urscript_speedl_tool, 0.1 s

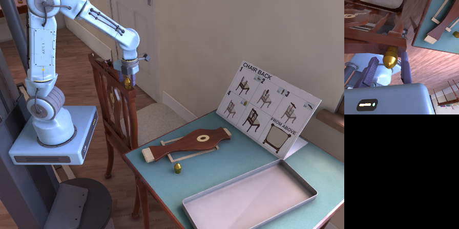R -175 651 1040, -1 100 0, 86 1 -50, 53. Base. Camera 1645, 0 62 78, 100 0 0

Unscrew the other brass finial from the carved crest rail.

speedl(in_tool([-0.041, -0.001, 0.042, 0.02, 0.00, 1.57]), a=5)
rq_move(66)
set_base([0.000, 0.000, 0.00])
